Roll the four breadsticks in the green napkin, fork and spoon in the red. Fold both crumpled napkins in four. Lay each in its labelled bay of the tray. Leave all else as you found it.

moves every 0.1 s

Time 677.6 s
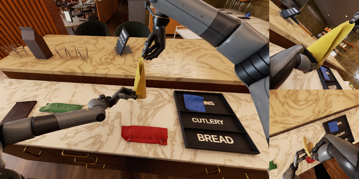C545 R510559368435570469563572530000t515542624i524550625m506548625r487548621e576533303 L499616352599512490490500400000t517456623i524447625m506449624r487452621e389580276 E506546

R502499497500502500500 L484494500502499506500e490491490
R502500496500502500500 L480491500503499507500e489490487
R502501495500502500500 L478490501503498508500e488492483
R502501495500503500500 L479489501503498508500
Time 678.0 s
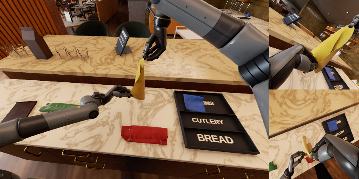C545 R511560367435570471564571528000t515542624i524550625m506548625r487548621e579534303 L491614352597522493492502400000t517456623i524447625m506449624r487452621e384577270 E506546

R503501495500503500500 L480489500503498509500
R503502495500503500500 L480489500503498510500
R502502495500503500500 L480489499503498510500e497514474
R502502495500503500500 L481489500503497509500e497509479
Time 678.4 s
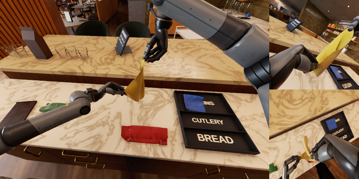C545 R512560365433570475566571524000t515542624i524550625m506548625r487548621e582534302 L481609352593537498495506400000t517456623i524447625m506449624r487452621e382580259 E506546

R502502494500503500500 L483490500503497509500e497503484
R502502494500503500500 L485489500504498510500
R503502494500503500500 L487489499504498510500
R503503494500503500500 L489489499504498510500
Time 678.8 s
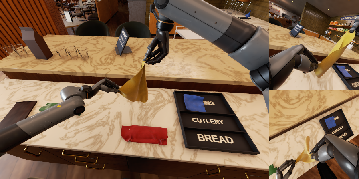C545 R513562362432570478567571522000t515542624i524550625m506548625r487548621e585535301 L474605352586551503498511401000t517456623i524447625m506450624r487452621e380580253 E506546

R503503493500503500500 L490489499503498510500
R503503493500503500500 L491489498503498510500
R503504493500504500500 L491489498504497511500
R503505492499504500500 L491489498504497512500
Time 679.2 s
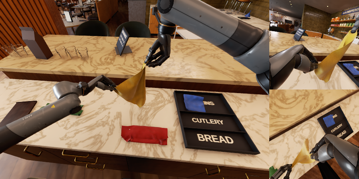C545 R515563360431570482568571518000t515542624i524550625m506548625r487548621e589536299 L470601352577564509499516401000t517456623i524447625m506450624r487452621e379579251 E506546

R503505491499504500500 L492489498504498512500
R503505491500504500500 L493489498504498512500
R503506491500504500500 L494489498504497512500
R502507491500503500500 L495489497504497512500
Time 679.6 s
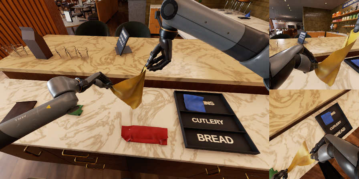C545 R516566356430570486569571514000t515542624i524550625m506548625r487548621e593537297 L466596351563576516500521402000t517456623i524447625m506451623r487452621e378576250 E506546

R503507492500503500500 L496489497504498512500
R503508492500504500500e509500494 L497490497504498511500
R503508493500504500500 L498492498504497511500
R502508493499503500500 L500492497504497511500
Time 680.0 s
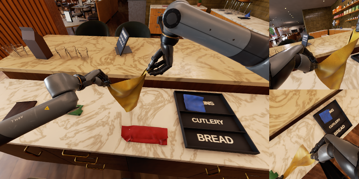C545 R517569353429570490569571510000t515542624i524550625m506548625r487548621e597538295 L464593350549584523500526404000t517455623i524447625m506451623r487452621e377574251 E506546

R502508493499503500500 L500493497504498510500m500506497
R502507494500503500500 L501494498503498509500
R502506496500502500500 L501496499502498508500
R502505497500502500500 L501496499502499506500e502503506
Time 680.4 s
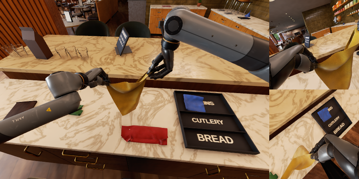C545 R518572351429570492570571507000t515542624i524550625m506548625r487548621e599539293 L464591350537589528499530405000t517455623i524447625m506451623r487452621e377572255 E506546

R502504497 L501496500503499505500e516540503
R501504497500501500500 L500497499502499505500e538577501
R501505497500502500500 L499497498501499506500e559588501
R502506497500503500500 L499498498501498507500e564572503
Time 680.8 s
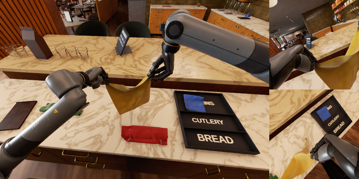C545 R518574350429570494570571506000t515542624i524550625m506548625r487548621e601540292 L464589349530590530497533406000t517455623i524447625m506451623r487452621e392598256 E506546

R503508496 L501498498502498507500e557549504
R503510495500502500500 L501496497502498508500e545530506
R502510495500503500500 L501495497503498510500e533518508
R501511495500503500500 L501496497503498510500e522510508
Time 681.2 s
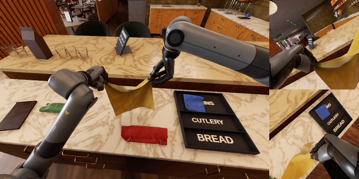C545 R519578348429570497570572503000t515542624i524550625m506548625r487548621e603541290 L464587348517592535495536407000t517455623i524447625m506451623r487452621e412613258 E506546

R501511495500503500500 L501496498503498509500e513505507
R502511496500503500500 L501496498503498508500e506501506
R502510496500503500500 L501497498502498507500e502499505
R501508497 L501498499502498506500
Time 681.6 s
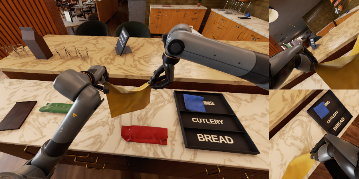C545 R520583346429570500570571500000t515542624i524550625m506548625r487548621e605543289 L464586348506592538494539408000t517455623i524447625m506451623r487452621e415615260 E506546

R501505498500501500500 L500499499501499504500
L500500500500500502500
L500500500500500501500
R500500500
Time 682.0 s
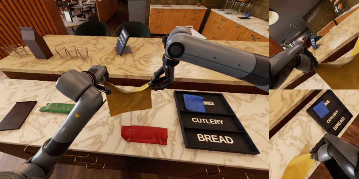C545 R520584346429570500570571500000t515542624i524550625m506548625r487548621e605544288 L464586348503592539493539408000t517455623i524447625m506451623r487452621e415614262 E506546

R500500500
hold
hold
hold
